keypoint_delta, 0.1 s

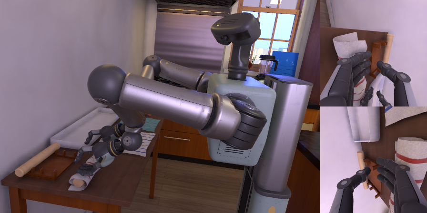R -281 475 965, -82 56 12, 55 83 -7, 14, tips 0 -16 145, 23 16 147, 0 16 147, -23 15 146. L -266 472 790, -83 55 12, -54 -84 7, 14, tips 0 17 145, 23 -15 147, 0 -15 147, -23 -15 147. Base. Camera 545, 2 27 96, 100 -8 0

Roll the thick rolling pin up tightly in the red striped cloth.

R492508502495489500499498500t500500500i500503500m500502500r500505501 L490505502497491500500500499t500500501i500495501m500497501r500498500 B500500500
